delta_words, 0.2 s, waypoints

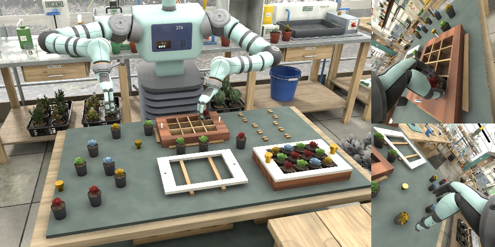R -276 532 1088, 0 100 0, 23 0 -97, 81, tips 13 -8 104, 18 86 105, 3 86 105. L 72 638 1205, 0 100 0, 54 0 84, 33, tips 13 -12 105, 18 -57 106, 3 -58 105. Base. Camera 699, 0 49 87, 100 0 0

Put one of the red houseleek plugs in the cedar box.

R right 4 down 54 away 22 ccw 12 close 20t500509500i500491500m500491500 L right 0 open 6t500502500i500496500m500496500 B500500500
